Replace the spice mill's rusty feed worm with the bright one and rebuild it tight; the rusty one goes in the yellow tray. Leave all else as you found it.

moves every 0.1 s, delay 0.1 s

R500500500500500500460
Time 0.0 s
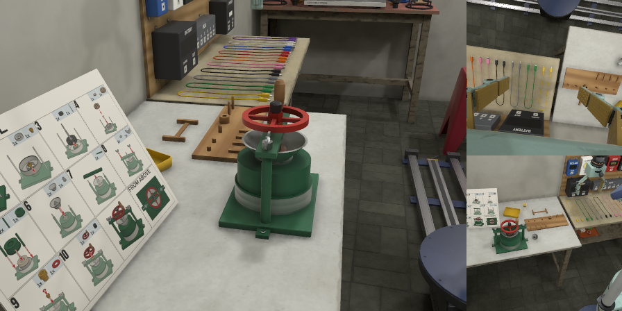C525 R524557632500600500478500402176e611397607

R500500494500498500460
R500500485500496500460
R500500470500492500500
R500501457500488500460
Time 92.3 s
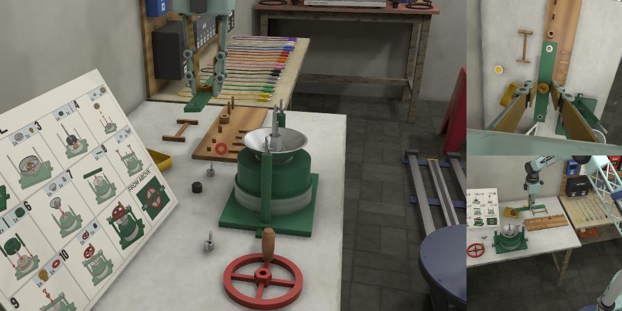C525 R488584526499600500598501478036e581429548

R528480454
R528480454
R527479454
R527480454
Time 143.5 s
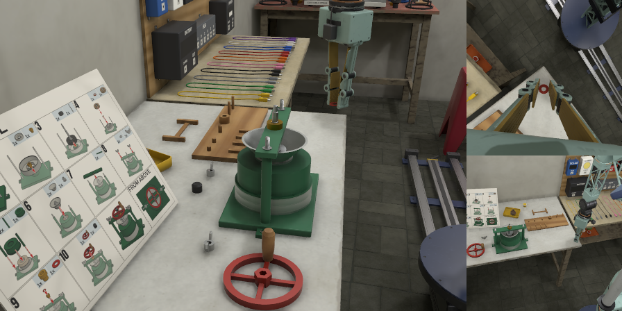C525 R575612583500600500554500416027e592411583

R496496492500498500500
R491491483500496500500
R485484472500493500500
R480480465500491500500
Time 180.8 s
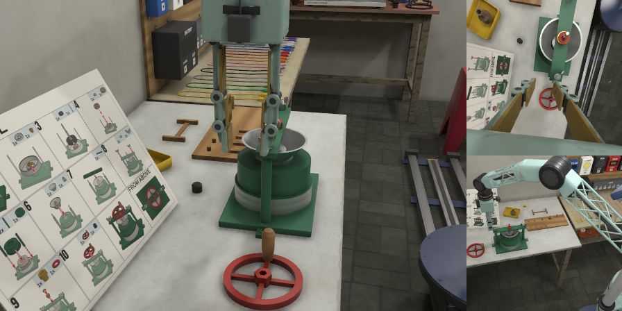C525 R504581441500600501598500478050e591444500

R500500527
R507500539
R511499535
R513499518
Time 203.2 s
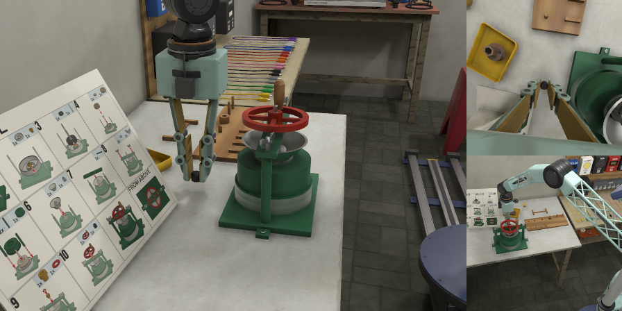C525 R482612481500600500598500478021e572460520

R501462499
R507458498
R513451496
R518448495
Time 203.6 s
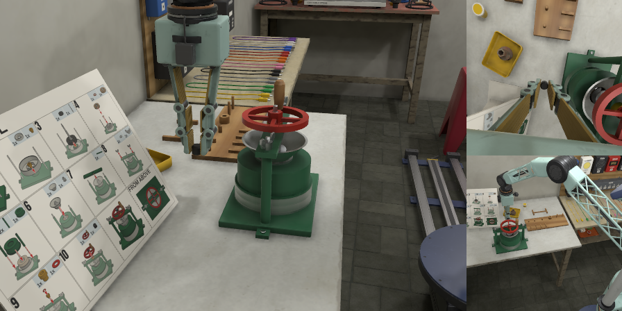C525 R484597480499600500598501478021e575452521

R521449495
R524451494
R528454493
R537465490
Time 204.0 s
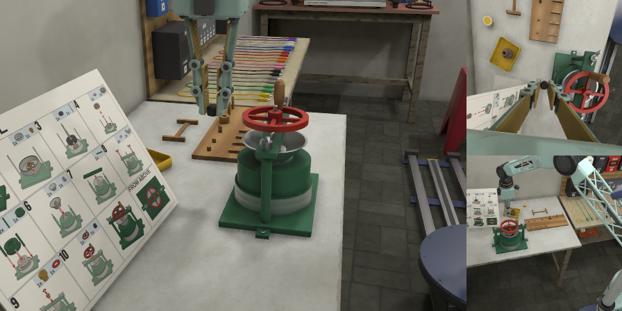C525 R493575478499600499598501478021e586435522

R545477488
R549488486
R547495487
R536500490
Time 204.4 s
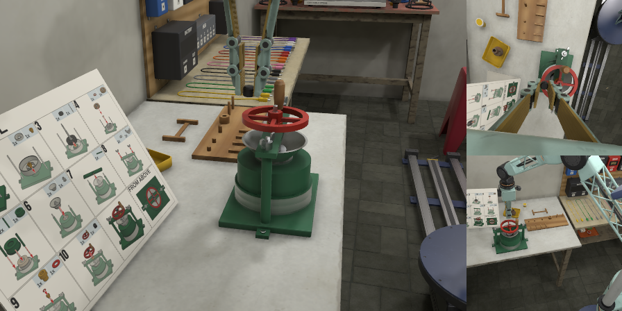C525 R511567472498600500598502478021e599420521

R524503494
R513504497500500498500
R506503498
R503501499
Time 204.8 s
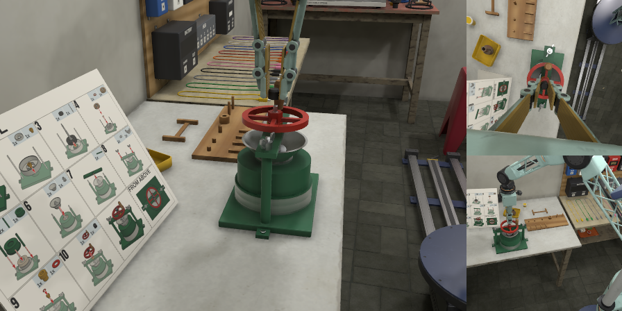C525 R520567470499600500598501478021e605415519

hold
hold
hold
R500506500
R500511500
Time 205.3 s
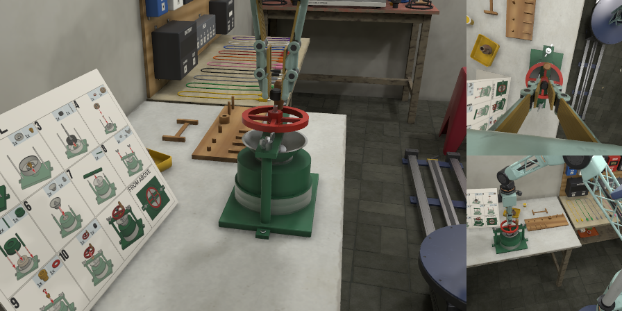C525 R521567470500600500598500478021e605415519

R500515500
R500514500
R500513500
R500512500
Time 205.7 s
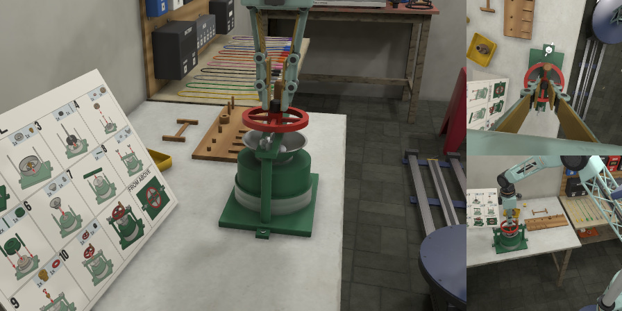C525 R521573470500600500598500478021e603418517

R500512500
R500514500
R500514500
R500514500
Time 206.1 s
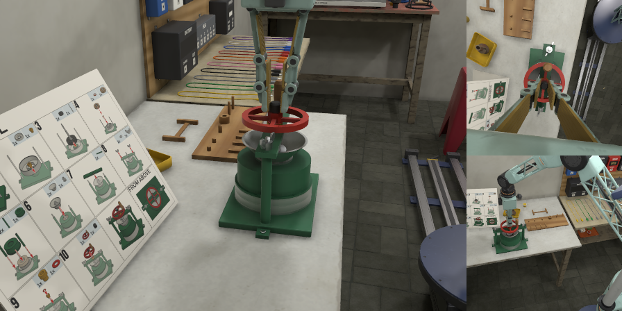C525 R521574470500600500598500478021e602418517

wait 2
R500507500
R500502500
R500499500
R500497500
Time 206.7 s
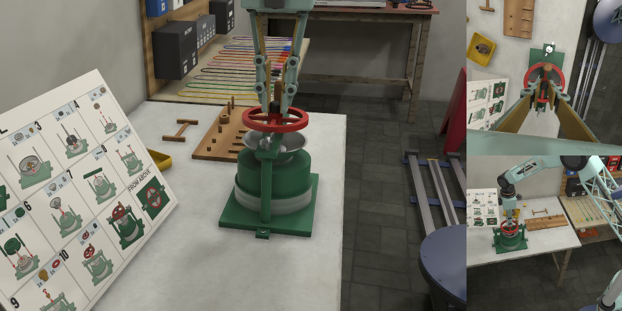C525 R521574470500600500598500478021e602418517

hold
hold
R500498500500500500540
R500499500500500500540
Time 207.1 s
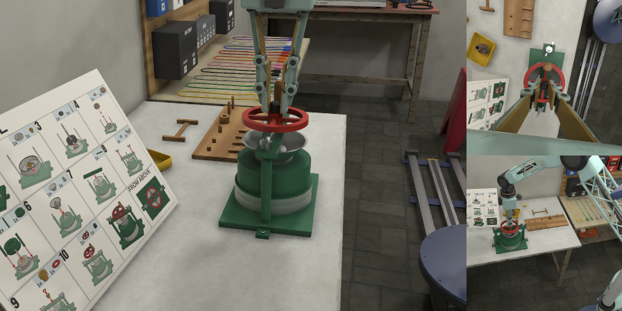C525 R521574470500600500598500478021e602418517

R500499500500500500540
R500498500500500500540
R500490500500500500540
R500479500500500500540
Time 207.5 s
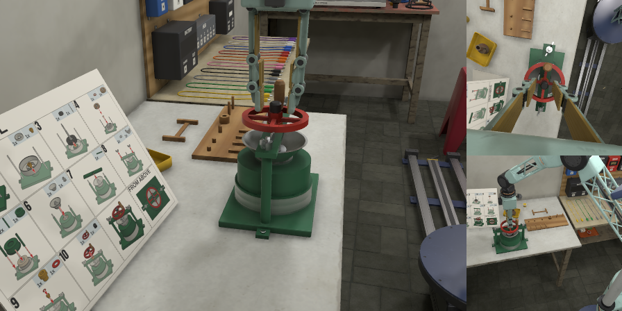C525 R521573470500600500598500478054e603418517

R500462500500500500539
R501452500
R500447500
R500450500
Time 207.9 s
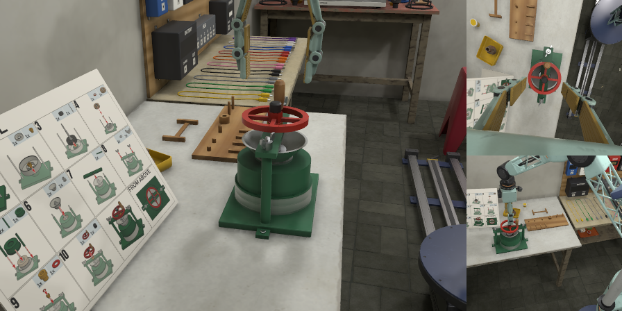C525 R521554470499600499598501478100e610409521

R499461500
R500474500
R500486500
R500494500
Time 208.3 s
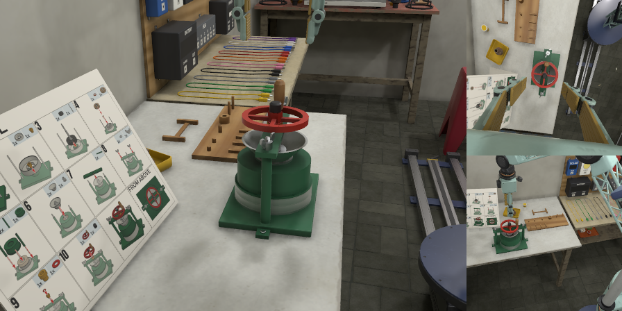C525 R521541470499600499598501478100e613405523

R500498500
hold
hold
hold
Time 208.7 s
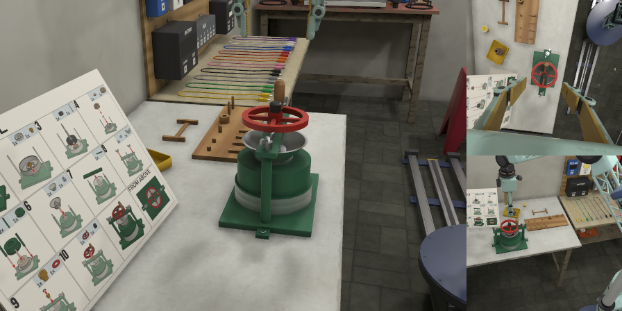C525 R521540470500600500598500478100e613405524

hold
hold
hold
hold
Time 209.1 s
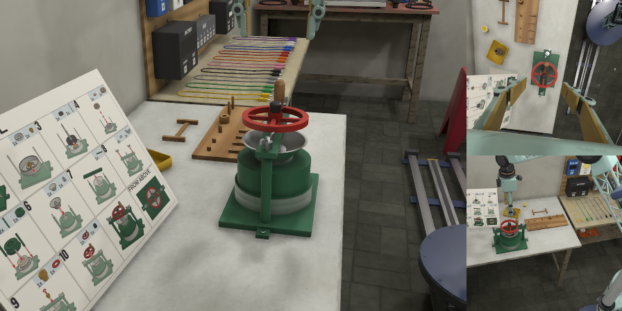C525 R521541470500600500598500478100e613405524

hold
hold
hold
hold
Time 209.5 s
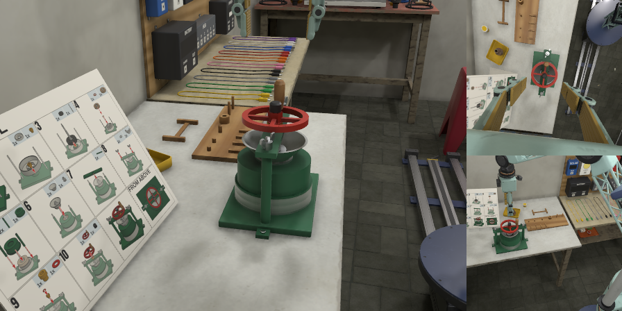C525 R521541470500600500598500478100e613405524

done
